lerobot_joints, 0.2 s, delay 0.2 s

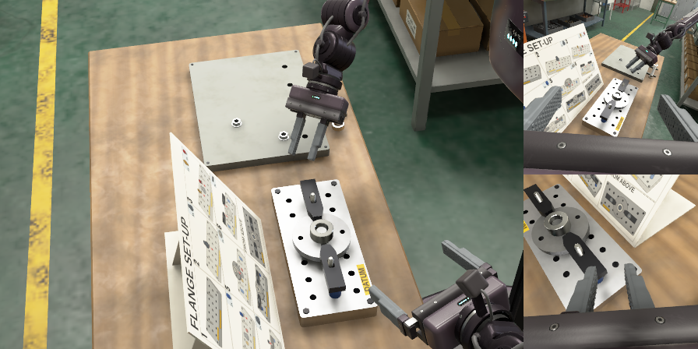R joints 22 87 -68 120 -2 -1 -120, 427 -233 97, 56 53 -63, 68 -73 0, 30. L joints 44 75 -38 89 -66 58 -140, 491 271 340, 11 -95 -28, -98 -15 13, 110. Torso joints 844. Base. Camera 901 826 1208, -24 -66 -71, -93 38 -4
{"right_j1.pos": 22.1, "right_j2.pos": 86.9, "right_j3.pos": -68.1, "right_j4.pos": 120.3, "right_j5.pos": -2.4, "right_j6.pos": -1.2, "right_j7.pos": -120.3, "right_grip.pos": 28, "left_j1.pos": 44.3, "left_j2.pos": 74.7, "left_j3.pos": -37.6, "left_j4.pos": 89.3, "left_j5.pos": -65.9, "left_j6.pos": 58.1, "left_j7.pos": -140.1, "left_grip.pos": 100, "t1.pos": 843.7, "forward.pos": 0.0, "left.pos": 0.0, "turn_left.pos": 0.0}

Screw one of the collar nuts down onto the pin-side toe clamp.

{"right_j1.pos": 14.1, "right_j2.pos": 91.0, "right_j3.pos": -74.1, "right_j4.pos": 125.5, "right_j5.pos": 21.9, "right_j6.pos": -21.2, "right_j7.pos": -111.3, "right_grip.pos": 28, "left_j1.pos": 44.4, "left_j2.pos": 74.7, "left_j3.pos": -37.7, "left_j4.pos": 89.2, "left_j5.pos": -65.9, "left_j6.pos": 58.0, "left_j7.pos": -140.1, "left_grip.pos": 100, "t1.pos": 843.7, "forward.pos": 0.1, "left.pos": 0.0, "turn_left.pos": 0.0}
